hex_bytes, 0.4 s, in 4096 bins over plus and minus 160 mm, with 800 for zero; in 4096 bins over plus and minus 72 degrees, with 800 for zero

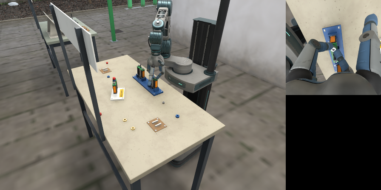R 70 607 1065, 0 100 0, -91 0 42, 9, tips 0 -14 156, 106 0 152, 0 14 157, -101 0 154. Base. Camera 732, -1 58 81, 100 2 0

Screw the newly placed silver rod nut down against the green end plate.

7FF8028097FF7FF7CAF2E80079D82D7E280081980089E8557CF8007E1800800800
